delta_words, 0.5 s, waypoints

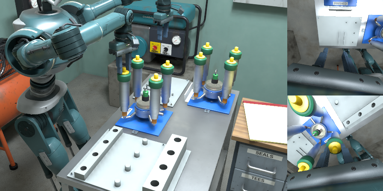R -67 527 1136, 1 100 0, -69 0 -72, 34. L 103 510 1486, 1 100 -1, -56 0 -83, 42. Base. Camera 783, 1 49 87, 100 -2 0

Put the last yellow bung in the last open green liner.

R left 10 up 40 near 20 tipaway 0 L down 1 B500500500
